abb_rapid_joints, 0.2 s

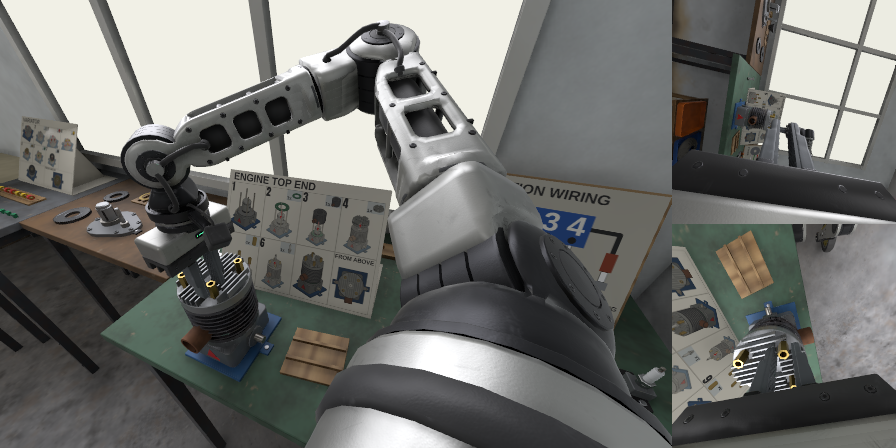R joints -53 131 51 114 -72 73 -131, 402 -224 215, 0 0 -100, -9 100 0, 21. L joints 14 46 -2 84 -47 72 9, 480 270 220, 36 -93 0, 0 0 100, 13. Torso joints 485. Base. Head -60 34. Camera 84 -76 526, 41 -72 -57, -87 -50 0
T_ROB_R: MoveAbsJ [-53.1,130.9,51.2,113.9,-71.8,72.7,-131.5], vmax, fine, tool0;
T_ROB_R: g_MoveTo 21.2;
T_ROB_L: MoveAbsJ [14.2,45.9,-2.1,84.0,-47.4,72.2,8.7], vmax, fine, tool0;
T_ROB_L: g_MoveTo 12.6;
Set_torso [485.0];
Set_base [0.0,0.0,0.0];
Set_head [-60.2,34.4];

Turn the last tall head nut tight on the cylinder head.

T_ROB_R: MoveAbsJ [-53.1,130.8,51.2,113.9,-71.8,72.7,-131.4], vmax, fine, tool0;
T_ROB_R: g_MoveTo 12.0;
Set_base [-0.1,0.0,0.0];
Set_head [-60.1,34.4];
